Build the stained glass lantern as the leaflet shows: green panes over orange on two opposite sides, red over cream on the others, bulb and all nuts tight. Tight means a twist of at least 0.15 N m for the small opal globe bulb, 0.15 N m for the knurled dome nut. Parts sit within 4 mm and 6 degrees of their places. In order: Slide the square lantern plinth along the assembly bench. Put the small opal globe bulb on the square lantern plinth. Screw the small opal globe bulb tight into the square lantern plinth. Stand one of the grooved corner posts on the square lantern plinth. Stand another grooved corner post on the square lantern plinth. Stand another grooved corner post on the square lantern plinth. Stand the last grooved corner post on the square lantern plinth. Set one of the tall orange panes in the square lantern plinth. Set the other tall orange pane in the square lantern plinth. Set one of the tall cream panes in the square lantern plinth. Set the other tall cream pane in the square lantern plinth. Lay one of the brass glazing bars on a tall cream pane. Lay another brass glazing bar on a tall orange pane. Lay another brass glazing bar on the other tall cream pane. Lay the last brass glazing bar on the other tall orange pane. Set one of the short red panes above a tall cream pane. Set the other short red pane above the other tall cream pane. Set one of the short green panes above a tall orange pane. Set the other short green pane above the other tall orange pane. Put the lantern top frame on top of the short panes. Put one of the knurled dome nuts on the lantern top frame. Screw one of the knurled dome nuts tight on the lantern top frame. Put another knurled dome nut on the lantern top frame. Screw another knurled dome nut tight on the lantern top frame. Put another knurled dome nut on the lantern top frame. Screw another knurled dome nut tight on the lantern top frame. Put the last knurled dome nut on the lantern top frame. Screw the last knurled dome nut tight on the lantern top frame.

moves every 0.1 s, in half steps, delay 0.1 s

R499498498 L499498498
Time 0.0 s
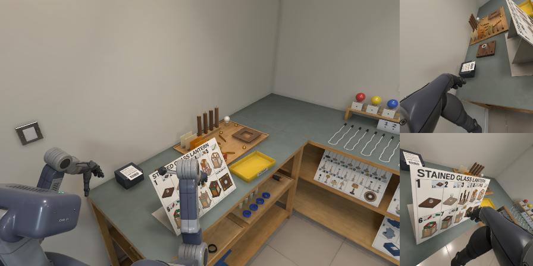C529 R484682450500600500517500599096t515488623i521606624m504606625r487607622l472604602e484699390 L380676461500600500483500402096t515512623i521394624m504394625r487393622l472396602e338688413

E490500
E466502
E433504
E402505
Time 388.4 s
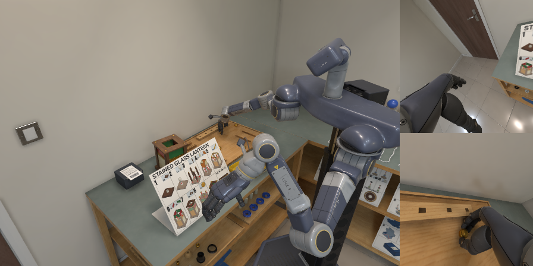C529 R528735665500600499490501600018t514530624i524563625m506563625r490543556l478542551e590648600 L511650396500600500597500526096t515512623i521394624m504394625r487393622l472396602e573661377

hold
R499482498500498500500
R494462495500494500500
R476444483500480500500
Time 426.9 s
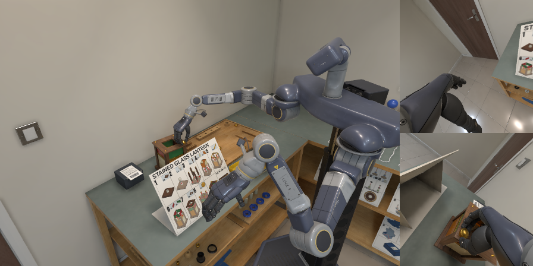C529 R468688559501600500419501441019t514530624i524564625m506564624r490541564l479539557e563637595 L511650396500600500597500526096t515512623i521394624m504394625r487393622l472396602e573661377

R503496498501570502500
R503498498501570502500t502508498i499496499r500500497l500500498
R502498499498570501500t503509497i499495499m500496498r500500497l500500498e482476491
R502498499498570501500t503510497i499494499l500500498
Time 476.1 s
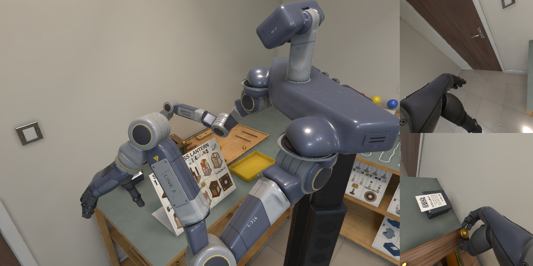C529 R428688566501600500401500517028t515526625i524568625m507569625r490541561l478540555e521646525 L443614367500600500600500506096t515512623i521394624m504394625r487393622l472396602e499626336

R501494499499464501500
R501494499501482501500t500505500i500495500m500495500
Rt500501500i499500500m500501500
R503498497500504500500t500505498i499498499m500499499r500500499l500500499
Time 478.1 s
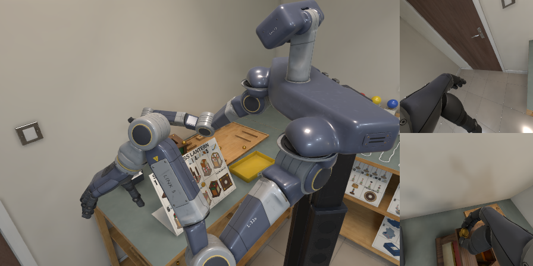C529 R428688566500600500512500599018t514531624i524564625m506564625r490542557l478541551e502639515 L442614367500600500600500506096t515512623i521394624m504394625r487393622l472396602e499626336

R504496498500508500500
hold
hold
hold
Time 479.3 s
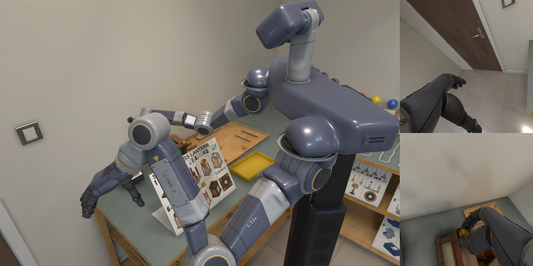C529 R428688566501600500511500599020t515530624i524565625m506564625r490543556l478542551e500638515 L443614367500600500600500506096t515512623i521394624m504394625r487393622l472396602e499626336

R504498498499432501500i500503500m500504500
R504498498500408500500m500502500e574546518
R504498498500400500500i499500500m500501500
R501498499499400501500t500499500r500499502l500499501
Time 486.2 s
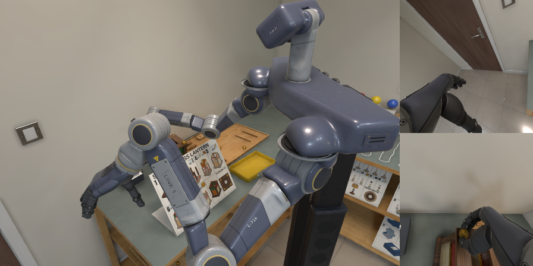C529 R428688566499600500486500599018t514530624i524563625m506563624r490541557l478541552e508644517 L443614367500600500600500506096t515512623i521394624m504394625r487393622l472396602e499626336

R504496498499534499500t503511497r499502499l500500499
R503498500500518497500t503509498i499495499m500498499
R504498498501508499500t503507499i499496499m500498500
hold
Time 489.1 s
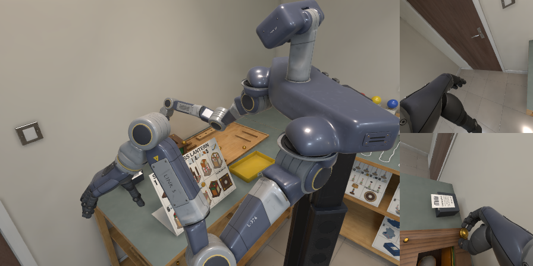C529 R428688566500600500400500492022t515528625i524565626m506565625r490541565l478539559e518640529 L443614367500600500600500506096t515512623i521394624m504394625r487393622l472396602e499626336

R501498499500504500500t501507498i499497499m500498499r500500498l501500499
R501498499500514500500t501511496i499495498m500497498r500500497l501500497
R501498499500526500500
R501496499501540501500t501512497i499494498m500495498r500500497l501501497
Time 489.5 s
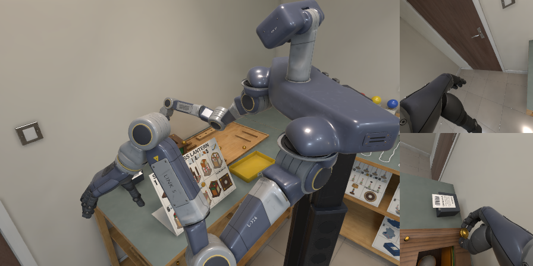C529 R428688566501600500400501494019t515530624i524564625m506564625r490540564l479539558e518640529 L443614367500600500600500506096t515512623i521394624m504394625r487393622l472396602e499626336

R501496499501550501500r500500497
R503496497500558500500l501501498
R501496499500562500500t503512497r500500497l500500498
R501498499500564500500
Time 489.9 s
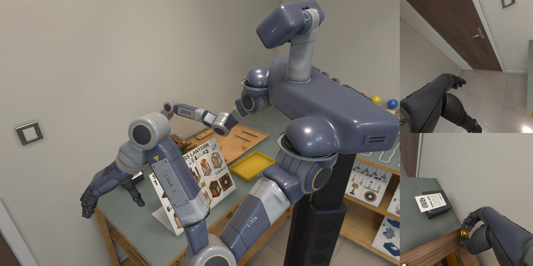C529 R428688566501600500404501530018t514530624i524563625m506563625r490540561l479540555e522646525 L443614367500600500600500506096t515512623i521394624m504394625r487393622l472396602e499626336

R501496499500566500500r500501497l500500498e490508485
R501496499500568500500
R501498499500570500500
R501498499500574500500r500501498l500501499
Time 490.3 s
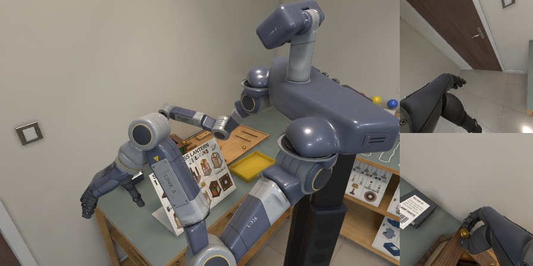C529 R428688566500600499430501572018t514530624i524563625m506563625r490541558l479540553e520649521 L443614367500600500600500506096t515512623i521394624m504394625r487393622l472396602e499626336

R503496500501578499500
R503496500501578499500
R503496497500574500500r499501499l500501499
R503496497500562500500
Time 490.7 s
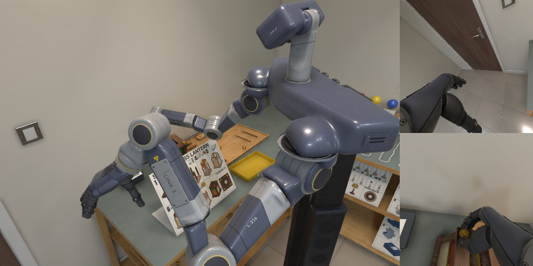C529 R428688566500600499473501596018t514530624i524563625m506563625r490542556l478541552e509645517 L443614367500600500600500506096t515512623i521394624m504394625r487393622l472396602e499626336

R504496498501548499500
R504496498500532500500
R503496497500516500500
R504496498500506500500
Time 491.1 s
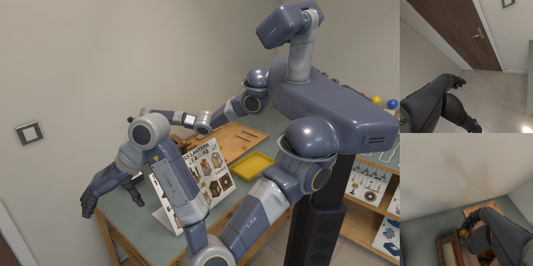C529 R428688566500600500518500598018t514530624i524563625m506563625r489543556l478542551e499637515 L442614367500600500600500506096t515512623i521394624m504394625r487393622l472396602e499626336

R504496498500502500500
hold
hold
hold
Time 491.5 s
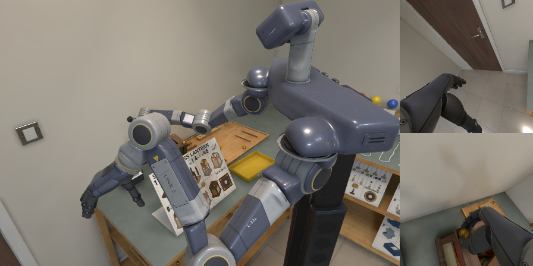C529 R428688566500600499520501598018t515530624i524563625m506563625r489543556l478542551e498636514 L443614367500600500600500506096t515512623i521394624m504394625r487393622l472396602e499626336

hold
hold
R503494497
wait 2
R503494500500496500500t502509498i499495499m500496499
R503494500500490500500t501503500i500498500m500499500
R503496497501480501500t500499500i500501500m500501500e519512509
R503496497501466501500t500498500i500502500m500502500
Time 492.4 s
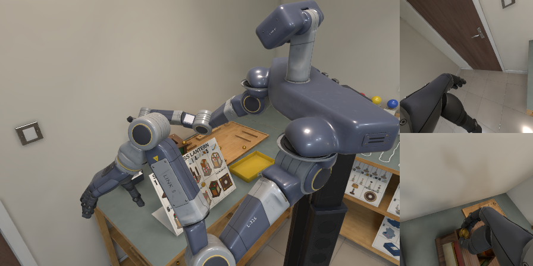C529 R428688566500600499517501599019t515530625i524564626m506564625r489543556l478542551e499637515 L442614367500600500600500506096t515512623i521394624m504394625r487393622l472396602e499626336

R504498498500444500500t500497500i500504500m500504500
R503500500500426500500
R503500500500418500500t500498500i500502500m500501500
R504498498500416500500r500499502l500499501
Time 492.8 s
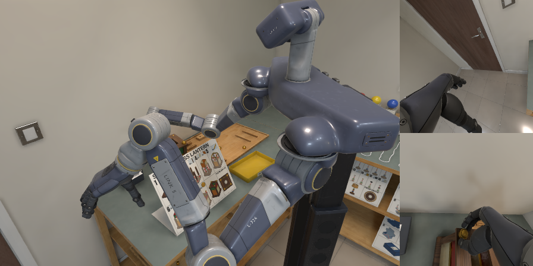C529 R428687566500600500477500597025t515527625i524567626m506567625r489543556l478542551e510645518 L443614367500600500600500506096t515512623i521394624m504394625r487393622l472396602e499626336

R503498497500418500500m500500499r500498503l500500502
R501498499500420500500m500501500r500498506l501498505e535502525
R501498499499424501500r500499504l501499503
R503498500499426501500l501498505
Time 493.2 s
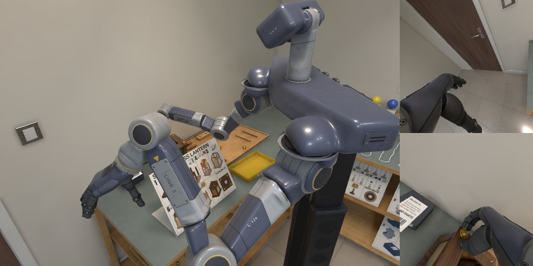C529 R427687566501600500424500565027t515526625i524568626m506567625r490541559l478541553e520649522 L443614367500600500600500506096t515512623i521394624m504394625r487393622l472396602e499626336

R503498500499430501500r500500502
R504498498499434501500l501499503
R504498498500440500500r500500502l500500502
R501498499500450500500t500505500i500495500m500496500r500500503
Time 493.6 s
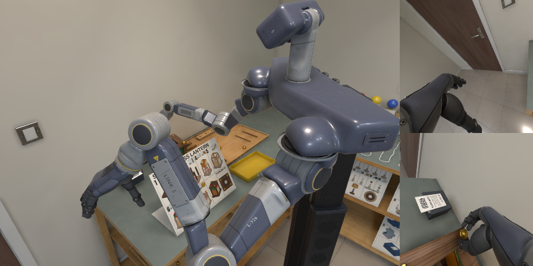C529 R428687566500600500402500517027t515526625i524568626m506568625r490540563l479539558e521645527 L443614367500600500600500506096t515512623i521394624m504394625r487393622l472396602e499626336

R500498497500466500500t500506500l500500501
R503498497500482500500i500495500m500495500
Rt501503499i500499500m501500500
R503498500500504500500t501507498i499497499m500499499r500500499l501500499
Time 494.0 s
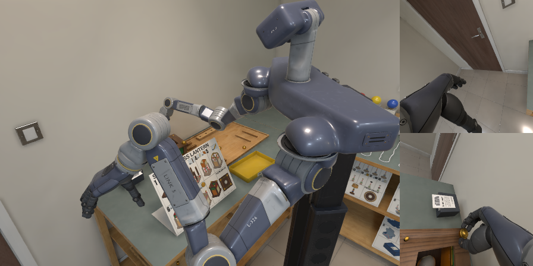C529 R428687566500600500400500490020t515529625i524564626m506564625r490540566l478539559e518640529 L443614367500600500600500506096t515512623i521394624m504394625r487393622l472396602e499626336

R503498500500516500500t501511496i499495498m500497498r500500497l501500497
R503496497501526501500
R503496497501538501500t501512497i499494498m500495499r500500497l501500497
R501496499500550500500i499493498r500500497l501501497
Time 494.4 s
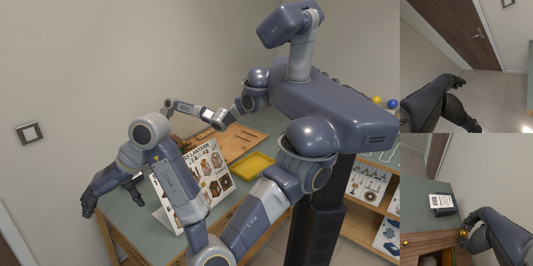C529 R428688566500600500400500501018t514531624i524564625m506564624r490540563l479539557e520642528 L443614367500600500600500506096t515512623i521394624m504394625r487393622l472396602e499626336

R501496499500558500500
R501496499500562500500t502511497r500501497l500500498e504516484
R501496499500564500500t503511497r500501497l500500498
R501498499500564500500
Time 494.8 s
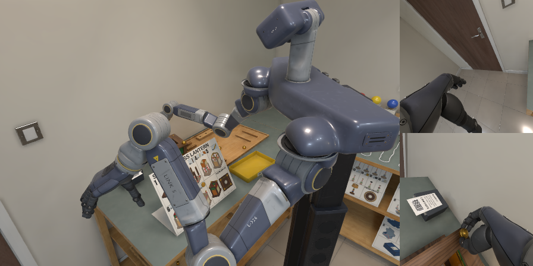C529 R428687566500600500409500542018t514531624i524563625m506564625r490540560l479540554e522647525 L443614367500600500600500506096t515512623i521394624m504394625r487393622l472396602e499626336

R501496499500566500500
R501496499500570500500r500501498l500501498
R501498499500574500500
R501496499501576499500
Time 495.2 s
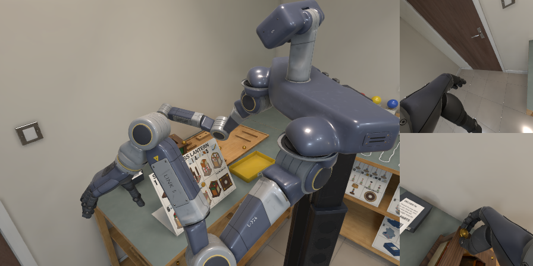C529 R428688566500600499441500580018t515530624i524563625m506563625r490541558l479540552e518648520 L443614367500600500600500506096t515512623i521394624m504394625r487393622l472396602e499626336

R501496499501576499500r500501499l500501499
R501496499500574500500e435454490
R503496497500562500500
R504496498500548500500
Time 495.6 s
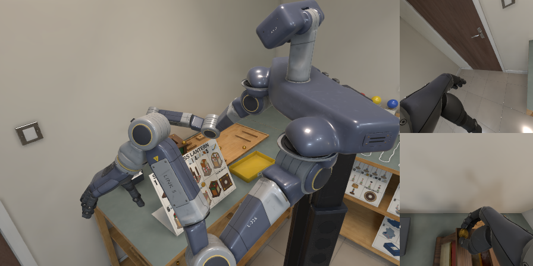C529 R428688566500600500493500600018t514530624i524563625m506563625r490542556l478542551e506642517 L443614367500600500600500506096t515512623i521394624m504394625r487393622l472396602e499626336

R504496498500532500500
R504496498500518500500
hold
hold
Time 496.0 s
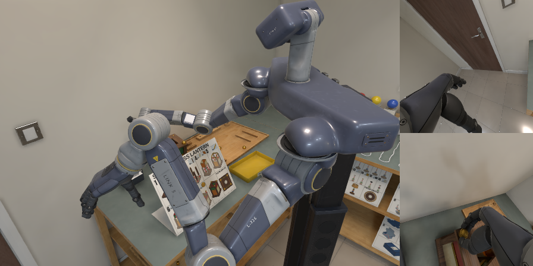C529 R428688566499600500519500598018t514530624i524563625m506563625r490542556l478542551e499636515 L442614367500600500600500506096t515512623i521394624m504394625r487393622l472396602e499626336

R504496498499496499500t502509498i499496499m500497499
R503496497499490499500t501503500i500499500m500499500
R501496499500480500500t500499500i500501500m500501500
R503498500501466501500t500498500i500502500m500502500
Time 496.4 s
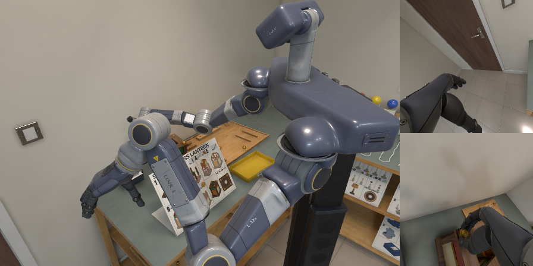C529 R428687566500600499516501599019t515530625i524564625m506564625r490542556l478542551e500636516 L443614367500600500600500506096t515512623i521394624m504394625r487393622l472396602e499626336

R504498498500444500500t500497500i500503500m500504500
R504500498500426500500i500503500
R503500500500416500500t500498500e566536518
R503500497500414500500r500499502l500499501
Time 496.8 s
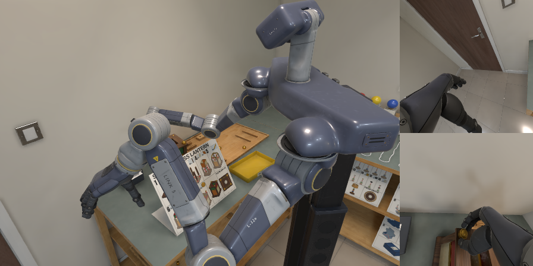C529 R428687566500600500477500597025t515527625i524566625m506567625r490542556l478542550e510645518 L443614367500600500600500506096t515512623i521394624m504394625r487393622l472396602e499626336

R503498497499418501500i500501500r500497503l501497503
R501498499499422501500r500499506l500499504
R501498499500424500500r500499504l500499503
R501498499500426500500l501500505
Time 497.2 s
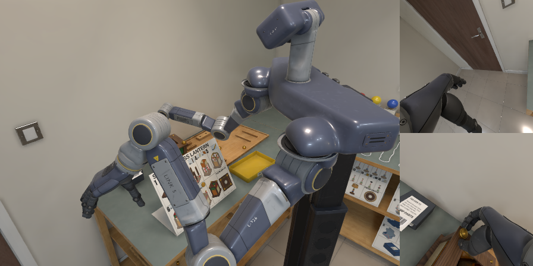C529 R428687566501600500424501565027t515526625i524568625m506568625r490540559l478539553e521649522 L443614367500600500600500506096t515512623i521394624m504394625r487393622l472396602e499626336

R503498500499430501500r500501504
R503498500499434501500l501500504
R503498500499442501500r500501503l500500502
R503498497499450501500t500505500i499495500m500496500r500499502
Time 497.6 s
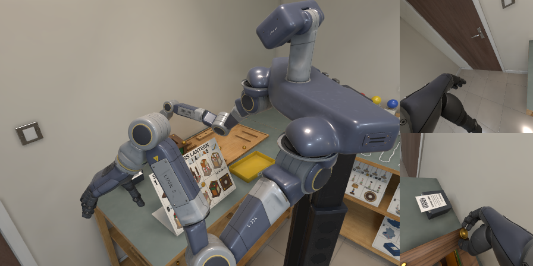C529 R428687566501600500403501523027t515526625i524568625m506568625r490541563l479539558e521645527 L443614367500600500600500506096t515512623i521394624m504394625r487393622l472396602e499626336

R503498497500466500500t500506500m500495500
R503496497501482501500i500495500m500495500
Rt500505498i500499499m500499499e499490507
R504498498500504500500t501509497i500497498m500498498r500500498l500500498
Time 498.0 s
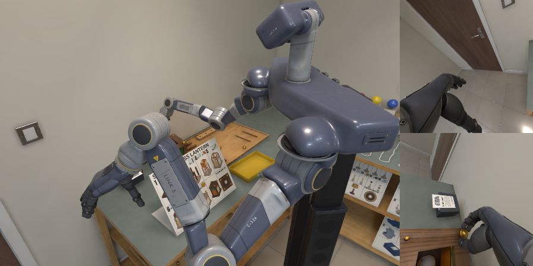C529 R428687566500600500401500490020t515529625i524564626m506564626r490540566l479539559e518640529 L442614367500600500600500506096t515512623i521394624m504394625r487393622l472396602e499626336

R503498500500516500500t501511497i499496499m500497498r500500497
R501496499500526500500t501510497i499495499m500496498l501500497
R501496499500538500500t501510497i499495499m500495498r500500497
R501496499500550500500t501511497i499494498r500500497l501501498
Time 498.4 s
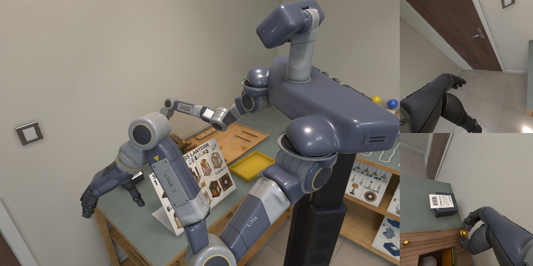C529 R428688566500600500400500500018t515531624i524564625m506564625r491540563l479539557e520641529 L443614367500600500600500506096t515512623i521394624m504394625r487393622l472396602e499626336

R501496499500558500500l500500498
R501496499500562500500i499495499r500500497l500500498
R501496499500564500500
R503496497500564500500t503511497m499495499r499500497l500501498
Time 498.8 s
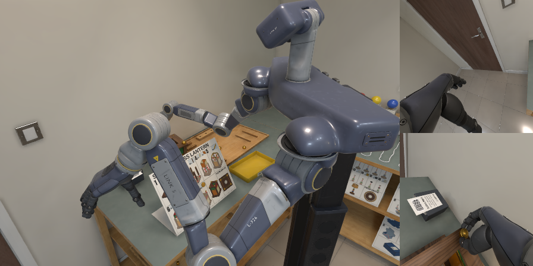C529 R428688566500600499409500541018t514531624i524563625m507564624r491540560l479540554e522647525 L443614367500600500600500506096t515512623i521394624m504394625r487393622l472396602e499626336

R503498497501566499500
R501498499501570499500
R501498499500574500500r500501499l500501498
R501498499500576500500e447474491
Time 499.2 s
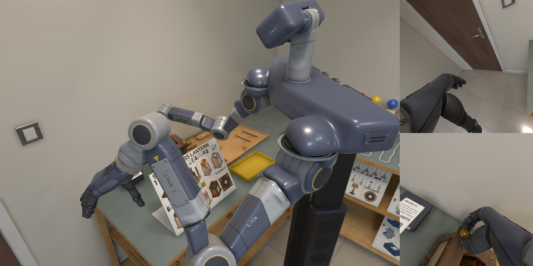C529 R428688566500600500440500580018t515530624i524564625m506564625r490540558l478540553e518648520 L443614367500600500600500506096t515512623i521394624m504394625r487393622l472396602e499626336

R501498499501578499500
R503496500501576499500r500502499
R504496498500562500500
R504496498500546500500
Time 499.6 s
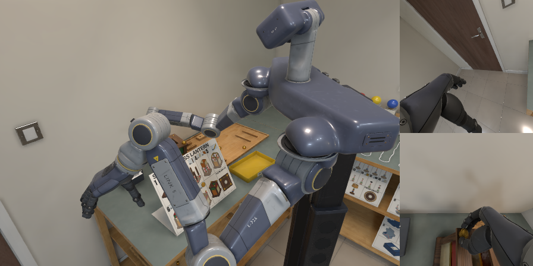C529 R428688566500600500494500600018t515530624i524563625m506563625r490541557l478541551e506642517 L443614367500600500600500506096t515512623i521394624m504394625r487393622l472396602e499626336

R504496498499530499500
R504496498499518499500
hold
hold
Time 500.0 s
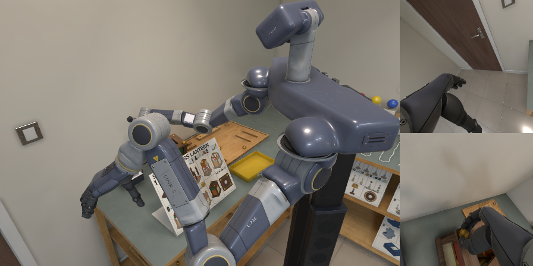C529 R428688566500600500519500598018t515530624i524564625m506564625r490542556l478541551e499635515 L442614367500600500600500506096t515512623i521394624m504394625r487393622l472396602e499626336

R503498497500496500500t502508498i499496499m500497499
R503498497501490501500t501503500i500499500m500499500
R504496498501480501500t500499500i500501500m500501500
R504496498500466500500t500498500i500502500m500502500
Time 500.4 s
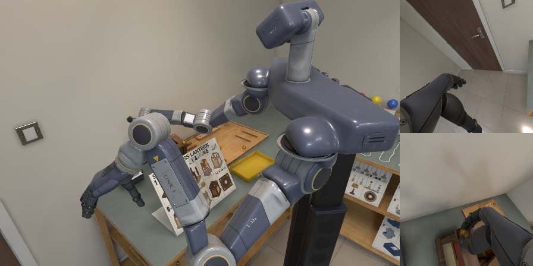C529 R428688566500600500516500599019t515530624i524564626m506564625r490542556l478541551e500636516 L443614367500600500600500506096t515512623i521394624m504394625r487393622l472396602e499626336

R503498500500444500500t499497500i500503500m500504500
R503500500500426500500i500503500
R503500497500416500500e564534520
R503498497500414500500
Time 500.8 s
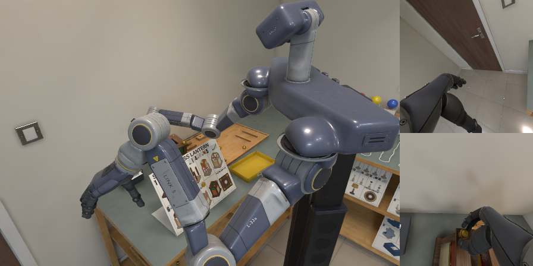C529 R428687566500600500477500597025t515527625i524567626m506567625r490542556l478541551e510645518 L443614367500600500600500506096t515512623i521394624m504394625r487393622l472396602e499626336

R504500498500418500500r500499502l500499501
R501500499499422501500t500499500r500499504l500499503
R501498499499424501500l501498506
R501496499499426501500r500499506
